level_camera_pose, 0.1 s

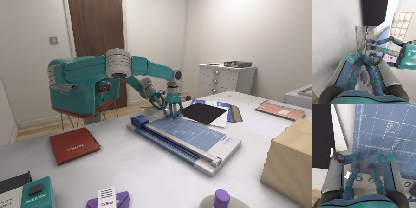R 95 343 784, 4 100 -3, -99 4 -16, 37, tips 0 -24 123, 24 0 123, 0 26 124, -24 0 123. L 41 338 886, 51 53 -68, 80 -59 13, 0, tips 0 4 123, 9 0 124, 0 -10 126, -5 0 125. Camera 376, 0 34 94, 100 -1 0
R524586446504600497401504484037t500500500i500500500m500500500r500500500 L510584471551553432580441513000t500500500i500500500m500500500r500500500

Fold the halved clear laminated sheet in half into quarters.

R523581445504600498401504485040m500501501r499500501 L510585471550553432580441513000t500467468i455500448m500547441r542500444
